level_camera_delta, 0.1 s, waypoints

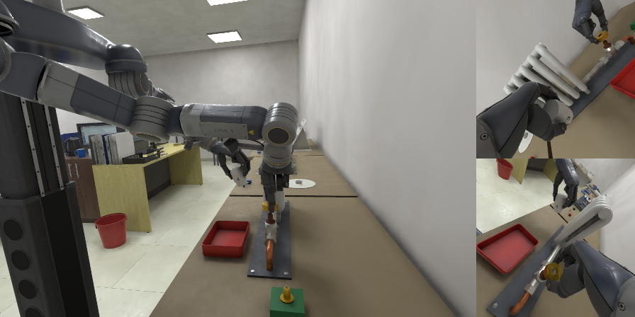R 68 239 609, 0 100 0, 1 0 100, 20, tips 15 23 124, 15 71 125, 7 45 63, -10 42 56, -22 42 51. L -13 225 881, 34 94 2, -88 31 36, 40, tips 15 -19 124, 24 -74 125, 6 -73 125, -10 -43 56, -22 -42 51. Base. Camera 375, -1 19 98, 100 6 0

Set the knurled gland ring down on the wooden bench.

R501501499500500500485t501516496i502484496m500500501r500499501l500500500 L500500500500500500485t502473493i498515498m500512496r500500500l501501501 B500500500
